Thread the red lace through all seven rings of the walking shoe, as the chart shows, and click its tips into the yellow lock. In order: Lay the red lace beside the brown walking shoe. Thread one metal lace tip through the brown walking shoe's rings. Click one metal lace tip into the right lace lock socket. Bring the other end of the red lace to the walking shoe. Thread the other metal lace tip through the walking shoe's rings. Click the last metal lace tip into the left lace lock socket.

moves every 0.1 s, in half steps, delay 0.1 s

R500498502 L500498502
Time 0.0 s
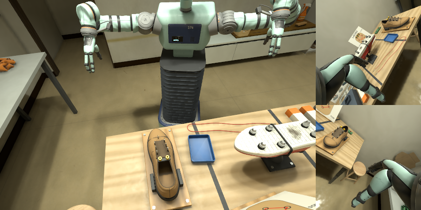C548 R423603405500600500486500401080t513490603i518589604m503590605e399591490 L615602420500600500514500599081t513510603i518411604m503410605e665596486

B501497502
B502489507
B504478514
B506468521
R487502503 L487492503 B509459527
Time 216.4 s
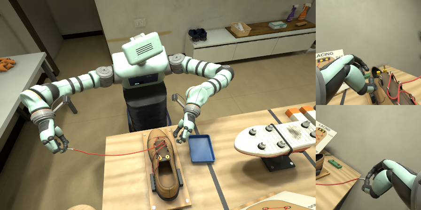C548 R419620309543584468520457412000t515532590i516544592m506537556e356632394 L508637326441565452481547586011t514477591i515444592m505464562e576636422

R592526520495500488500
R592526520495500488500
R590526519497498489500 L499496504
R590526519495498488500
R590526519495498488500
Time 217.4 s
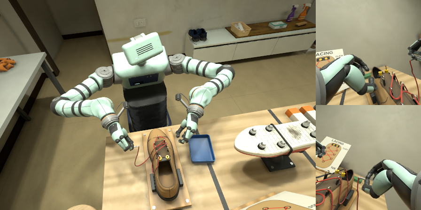C548 R468635318559571462511447416000t515532590i516544591m506537556e374641379 L509636326439564453482547587011t514477591i515444592m505464562e577636423

R592500521495500488500t500502499
R593494522496500491500i500498498m500499501
R593492522498500493500
R577494520t501503499
R552498513i501497499
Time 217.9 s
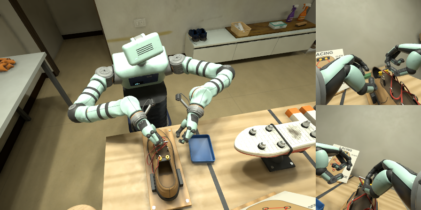C548 R497636323566564460506443418000t515532590i516544591m506537556e395646372 L509636326439564453482547587011t514477591i515444592m505464562e577636423

R527498507
R507496504t500502499
Re500498500
hold
hold
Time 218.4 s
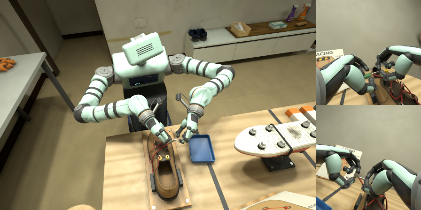C548 R503636324566564460506443418000t515532590i517544592m506536556e402646371 L509636326439564453482547587011t514477591i515444592m505464562e577636423

hold
hold
hold
R496496501
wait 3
L490498499500500494500t500495500i500505500
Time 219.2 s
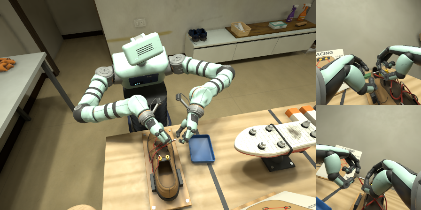C548 R502636324566564460506443418000t515532590i517544592m506536556e402645371 L509636326439564453482547587011t514477591i515444592m505464562e577636423

L482498497501500490500
L480498497501498488500i500505500
L482498497501498488500i500505500
L490498499502500492500i501505500
Lt500499500i501506500
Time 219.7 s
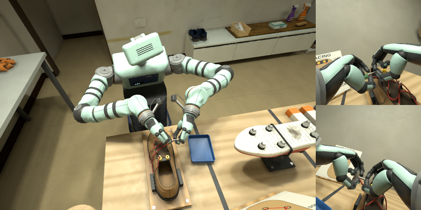C548 R502636324566564460506443418000t515532590i517544592m506536556e402645371 L506637324445569453485548587004t514473591i515449592m505464562e574635420

Lt500498500i501506500
Lt500497500i500506499
L498496501t500496500i500505499
Lt500496500i500500499
Lt501498499i501503498
